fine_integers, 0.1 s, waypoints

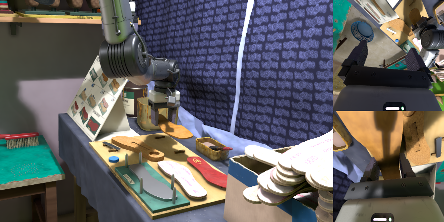R 379 -248 111, 0 0 -100, -79 61 0, 50. L 374 -66 388, 0 0 -100, 0 -100 0, 94. Camera -696 -827 493, 85 45 -27, 48 -88 5
37915,-24771,11073,-13875,28185,68,4981,37409,-6619,38812,31413,2,-14,9400

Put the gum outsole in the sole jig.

28383,-28031,11085,-13791,28258,81,4300,37364,-6690,38799,31415,205,-7,9400
